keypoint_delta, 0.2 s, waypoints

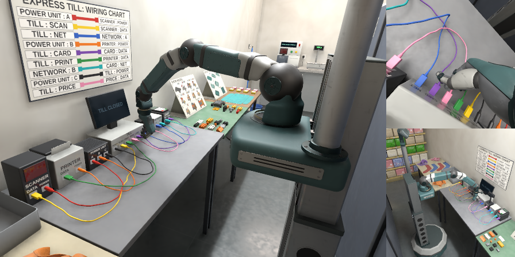R -240 485 1120, -54 79 28, 70 61 -37, 0, tips 53 53 113, 20 42 118, 5 36 70. Base. Camera 1343, 2 36 93, 100 -5 0

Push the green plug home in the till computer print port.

R494493483501500499501500499t501500500i499503502m500500499 B500500500
